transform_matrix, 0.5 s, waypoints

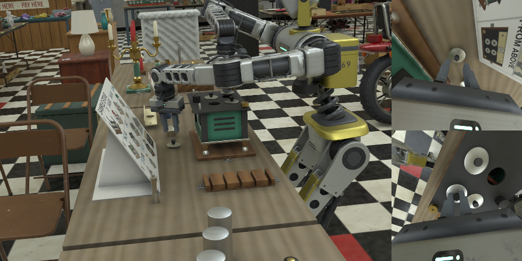R 306 -42 198, 0 0 -100, 71 70 0, 14. L 517 -12 73, -9 -15 -99, 87 -50 0, 32. Base. Camera 575 1597 596, -9 -94 -32, -99 11 -6
right matrix: -0.701 0.713 0.002 0.306 0.713 0.701 0.002 -0.042 0.000 0.003 -1.000 0.198; gripper: 0.014
left matrix: 0.491 0.867 -0.085 0.517 0.854 -0.499 -0.147 -0.012 -0.170 0.000 -0.985 0.073; gripper: 0.032
base: 0.000 0.000 0.000

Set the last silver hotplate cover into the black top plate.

right matrix: -0.702 0.713 0.001 0.306 0.713 0.702 0.002 -0.042 0.000 0.002 -1.000 0.182; gripper: 0.000
left matrix: 0.492 0.866 -0.086 0.513 0.854 -0.499 -0.147 -0.019 -0.170 -0.001 -0.985 0.029
